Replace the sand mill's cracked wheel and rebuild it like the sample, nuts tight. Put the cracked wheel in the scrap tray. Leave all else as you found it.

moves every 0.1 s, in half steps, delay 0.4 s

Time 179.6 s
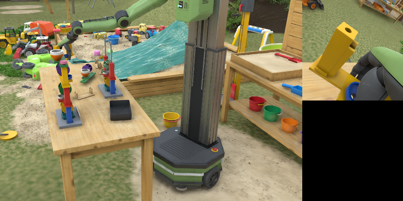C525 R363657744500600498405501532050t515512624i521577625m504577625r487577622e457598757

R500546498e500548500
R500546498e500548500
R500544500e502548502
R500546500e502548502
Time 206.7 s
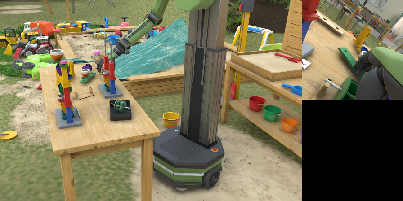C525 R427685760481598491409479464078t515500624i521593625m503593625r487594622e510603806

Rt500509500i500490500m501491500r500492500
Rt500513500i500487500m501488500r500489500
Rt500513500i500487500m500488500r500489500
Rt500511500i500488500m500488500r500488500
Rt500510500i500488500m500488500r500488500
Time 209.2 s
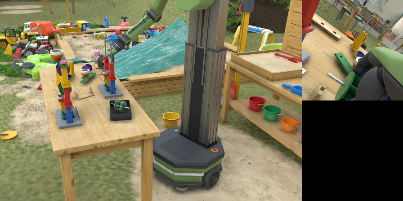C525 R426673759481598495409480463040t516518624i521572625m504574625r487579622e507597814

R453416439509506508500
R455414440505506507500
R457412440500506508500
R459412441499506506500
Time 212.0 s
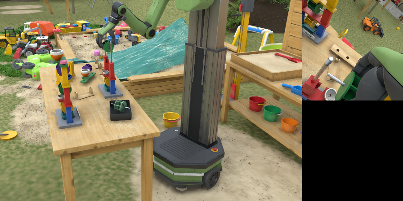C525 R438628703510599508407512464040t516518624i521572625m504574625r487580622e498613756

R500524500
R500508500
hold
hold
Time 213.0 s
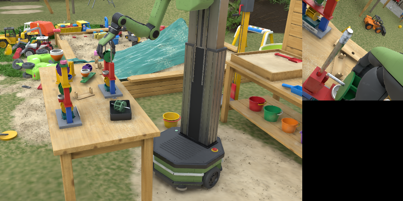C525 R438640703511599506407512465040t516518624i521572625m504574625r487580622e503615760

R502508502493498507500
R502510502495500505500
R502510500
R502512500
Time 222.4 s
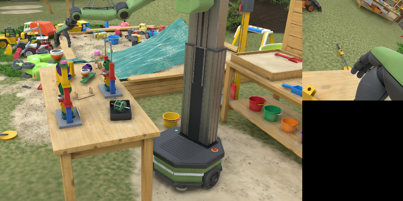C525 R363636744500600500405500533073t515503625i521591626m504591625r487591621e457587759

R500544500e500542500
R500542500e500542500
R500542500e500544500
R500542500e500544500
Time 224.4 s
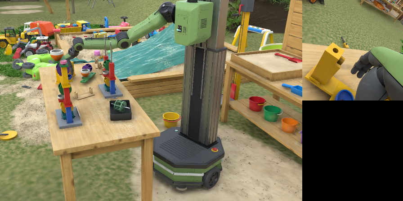C525 R363680744500600500405500533073t515503625i521591626m504591625r487591621e457630759

R500526498496504501500
R500538498493504503500
R500544500
R502540502496500501500
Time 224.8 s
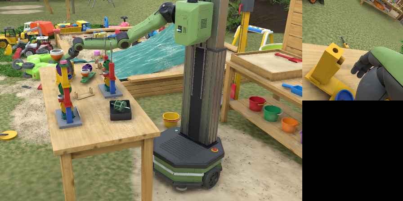C525 R363680744500600500406500533073t515503625i521591626m504591625r487591621e457630759

R500530502
R502516500
hold
hold
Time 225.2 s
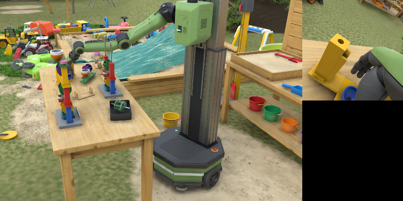C525 R363688744500600496406501535073t515503625i521591626m504591625r487591621e458631758

R500500500
hold
hold
R500498500t500503500i500498500m500496500r500495500
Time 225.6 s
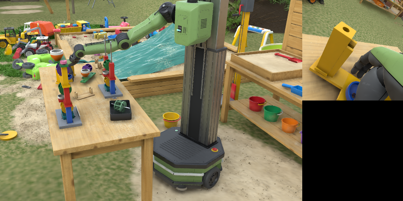C525 R363691744499600495406501535073t515503625i521591626m504591625r487591621e458631757

R498496502t500511500i500490500m500488500r500487500
Ri500490500m500488500r500487500
Rt500510500i500490500m500489500r500489500
Rt500496500i500496500m500495500r500495500
Ri500495500m500501500r500501500
Rt500508499i500496499m500499499r501500500
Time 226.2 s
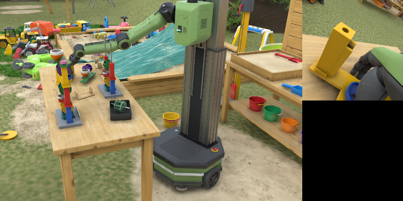C525 R363691744499600495406501534056t515511625i521583626m504581625r487580621e457631757

Rt500518499i500493499m500496499r501498500
Rt501524497i500489498m500493499
Rt501521497i500488498m500493499r500497500
Rt501523496i500485497m500491498
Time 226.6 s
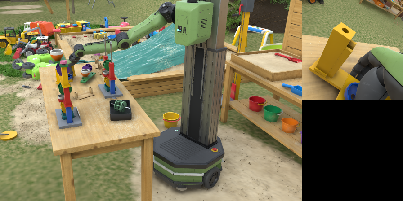C525 R363691744499600495406501534054t515509625i521577626m504578625r487578621e457631757

Rr500496499
hold
Ri499487498
hold
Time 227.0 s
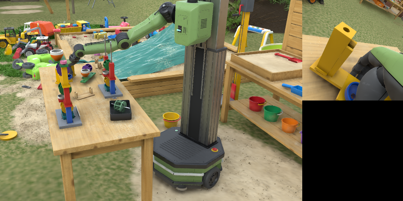C525 R363691744499600495406501535050t516512625i521578625m504577625r488577622e457631757

hold
R500492498e500494500
R500484498e500486500
R500474500e500476500
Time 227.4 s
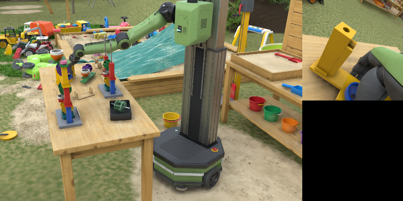C525 R363691744499600495406501534050t516511624i521577625m503577625r488576621e457631757

R502466500e500468500
R502458500e500460500
R502452500t499523496e500456502
R502446500e500456502
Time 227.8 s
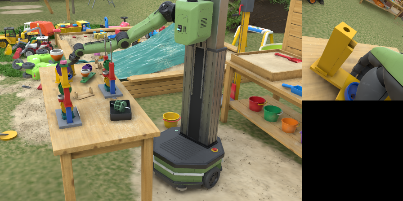C525 R363688744499600495406501534050t516511624i521577625m503577625r488576621e457628757

R500440500e501456504
R500446500e500456502
R500454500e500456500
R502454500e500456500
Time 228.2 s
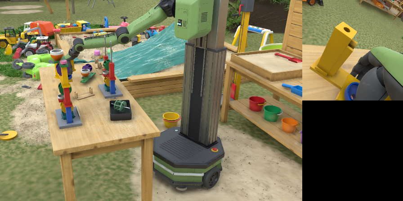C525 R363679744499600496406501535050t516511624i521577625m503577625r488576621e458619758

R500450500e500454500
R502450500e500454500
R502452500e500454500
R502452500e500454500
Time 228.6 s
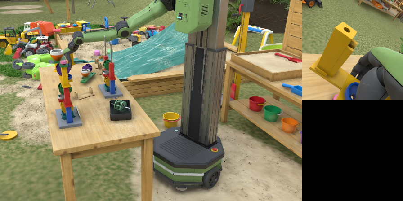C525 R363668744499600496406501535050t516511624i521577625m503577625r488576621e458610758

R500452500e500452500
R500450500e500452500
R500450500e500452500
R502450500e500454500
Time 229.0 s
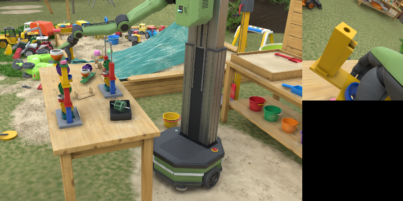C525 R363658744499600496406501535050t516511624i521577625m503577625r488576621e458600758

R502450500e500454500
R500450500e500454500
R500450500e500454500
R502452500e500454500
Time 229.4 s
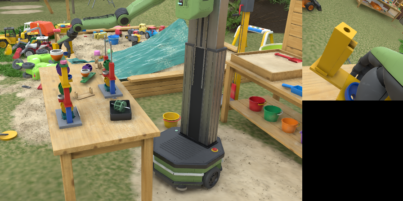C525 R363648744499600496406501535050t516511624i521577625m503577625r488576621e458590758

R502452500e500454500
R502452500e500454500
R500450500e500452500
R500450500e500452500
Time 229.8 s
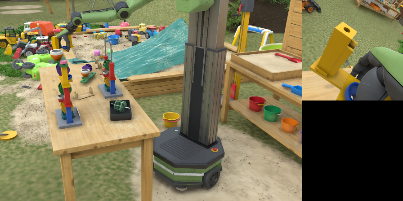C525 R363640744499600496406501535050t516511624i521577625m503577625r488576621e458583758

R500450500e500454500
R502452500e500456500
R502452500t498523496i500487498m501492498e500454500
R502452500e500454500
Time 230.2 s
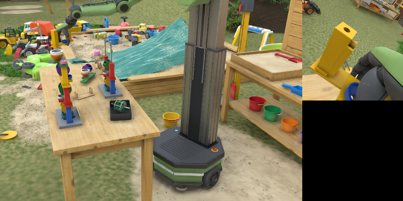C525 R363628744499600496406501535050t516511624i521577625m503577625r488576621e458570758

R500456500e498452498
R500464500e498454498
R502472500t501524497r500497500e500466498
R502480500e500480500
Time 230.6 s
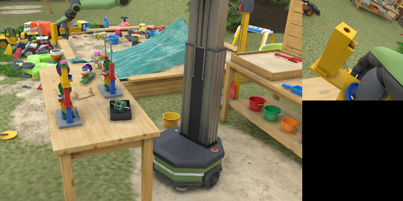C525 R363619744499600496406501535050t514511624i521577625m504577625r488576621e458560758

Re500492500
hold
R500496498
hold
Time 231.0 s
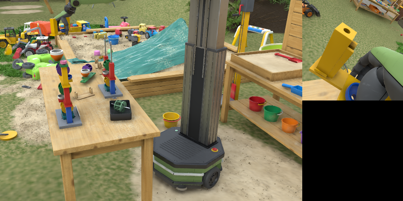C525 R363613744499600496406501535050t514511624i521576625m504577625r487577622e458553757

hold
R502498498t502524496
R509500486500496500500
R518502471502492500500
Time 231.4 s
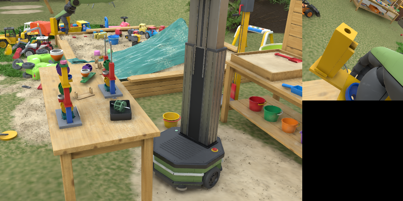C525 R363613744499600495406501535050t514511624i521576625m504577625r487577622e458553757

R532504451502488498500
R546506436502482500500
R559504422502478500500
R568504416502474500500
R574500415500474500500
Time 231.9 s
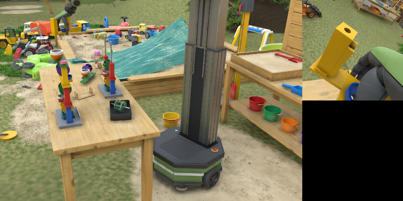C525 R365613740499600496405500531050t515511624i521577625m504577625r487576622e460557757

R580500418500472500500
R587496424500472500500
R592494431500472500500
R598490438498474500500
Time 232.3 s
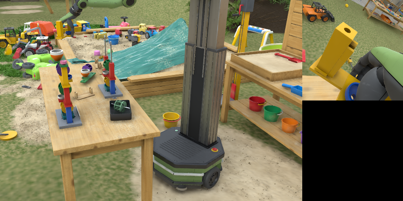C525 R378614725499600498401500515050t515511624i521577625m504577625r487576622e470567757

R603488447498474500500
R606486460500474500500
R608486471502474498500
R610484482500478498500
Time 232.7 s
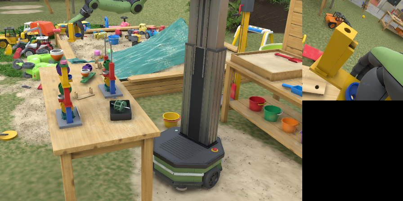C525 R396614710500600498400499495050t515511624i521577625m504577625r487576622e481577758

R606486491500480498500
R592490498500484498500
R577494501500486498500t502524497r500496499
R560498504498490498500
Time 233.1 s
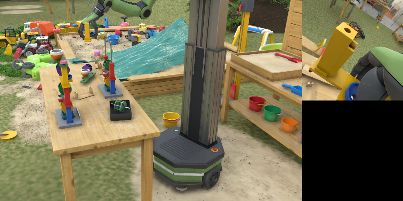C525 R415611703500600498402499479050t515511624i521577625m504577625r487576622e490583760

R546502503498494498500
R526502501
R510500500
hold
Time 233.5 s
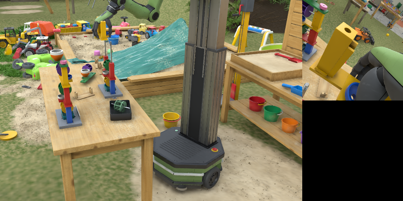C525 R434609703501600498406500467050t515511624i521577625m504577625r487576622e503588764

hold
hold
R500500500502498500500
R502502500502496500500
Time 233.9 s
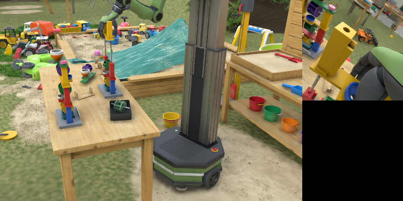C525 R440609704502600497407500465050t516511625i521577625m504576625r487576621e507589766

R502502500502496500500t499524496
R500502500502498500500
R500502500502498500500
R500502500502496500500
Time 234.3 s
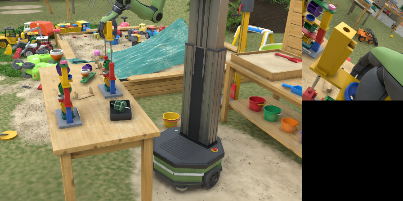C525 R440610704502600498407501464050t516511625i521577625m504576625r487576621e507589765

R500504500
R500506500
R502508500
R502510500
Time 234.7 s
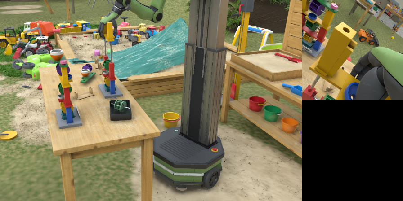C525 R440610704502600499408501462050t516511625i521577625m504576625r487576621e508589765

R500508500
hold
hold
hold
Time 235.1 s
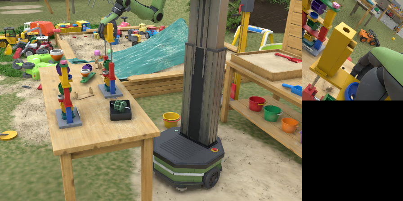C525 R440612704502600500408501461050t516511625i521577625m504576625r487576621e508589766

R500502500
R500514500e500516500
R502528500e500530500
R502530500e500534500
R500516498e500520500
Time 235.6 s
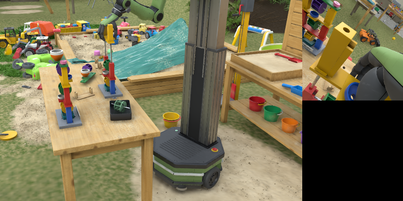C525 R440613704502600499408501461050t516511625i521577625m504576625r487576621e508589766

hold
hold
hold
hold
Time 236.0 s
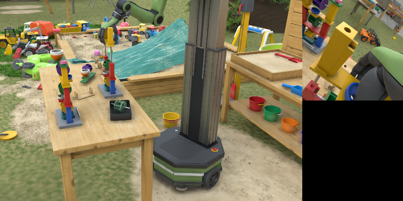C525 R440618704502600499408501461050t516511625i521577625m504576625r487576621e508595766

R500502500
R500510500e500510500
R500524500e500526500
R502540500e502540502
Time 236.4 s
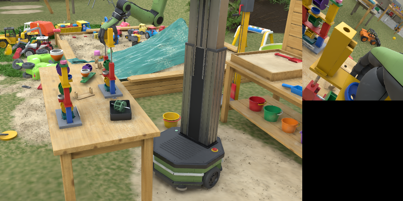C525 R440618704502600499408501461050t516511624i521577625m504576625r487576621e508595766

R500552500e504544503
R500552500e504544503
R500544500e500544500
R500540500e500544500
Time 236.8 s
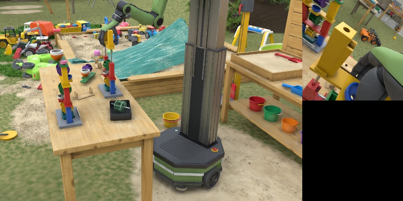C525 R440623704502600499408501461050t516511624i521577625m504576625r487576621e509599766

R500540500e500544500
R500542500e500544500
R500542500e500544500
R500536498t498524496i500488498e498544498
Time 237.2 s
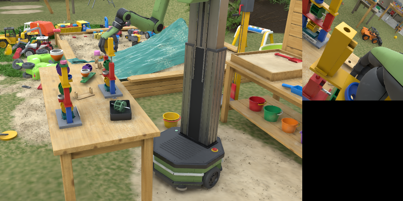C525 R440634704502600499408501461050t516511624i521577625m504576625r487576621e509609766

R502522498e496534497
hold
hold
R500502500
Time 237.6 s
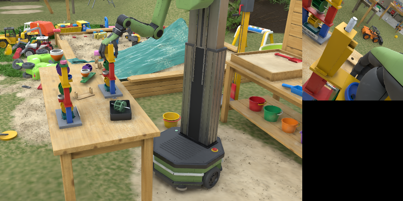C525 R440642704502600499408501461050t516511624i521577625m504576625r487576621e509618766

hold
hold
Rt500513499i500493499m500496499r500498500
Rt500501500i500499500m500499500r500499500
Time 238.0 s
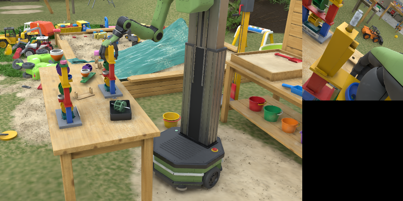C525 R440643704502600499408501461052t515510624i521577625m504577625r487576621e508620766

Rt500499500i500501500m500501500r500501500
Rt500498500i500503500m500503500r500503500
Rt500497500i500504500m500504500r500504500
Rt500494500i500508500m500509500r500510500
Rt500493500i500511500m500511500r500512500
Rt500496500
R500500500t500499500
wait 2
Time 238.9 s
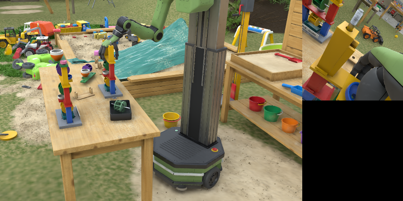C525 R441643704502600499408501461064t515505625i521584625m504584625r487584622e508620766

hold
R500484500t500498500i500503500m500503500r500503500
R500468500
R500456500502500500500i500502500
R500452500
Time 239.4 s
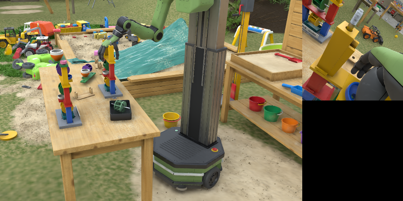C525 R440643704502600499408501461073t515502625i521591625m504590625r487590621e508620766

R500448498502500500500
R500448498502500500500
R500448500504500501500
R500448500
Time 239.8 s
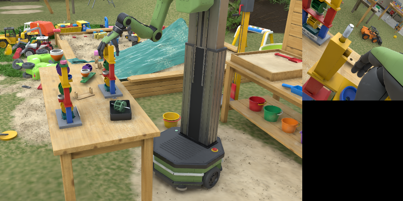C525 R440635704501600500408501461078t515500624i521593625m504593625r487593621e505619764

R500448500
R500448500502500502500
R500448500
R496454499502500500500
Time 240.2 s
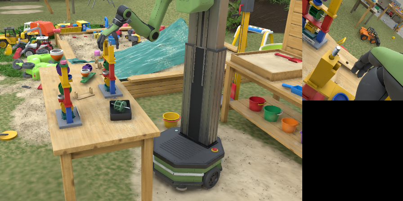C525 R440624704501600502408501461078t515500624i521593625m504593625r487593621e500617760

R478492496501510496500
R456532493498520491500
R432556494495526493500
R414558499495528497500
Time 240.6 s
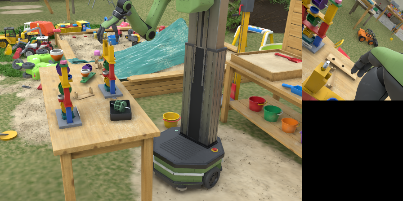C525 R440614704499600503408501461078t515500624i521593625m504593625r487593621e495615756

R408554510496526501500
R410548522497524504500
R419544537499522504500
R425542548501520506500
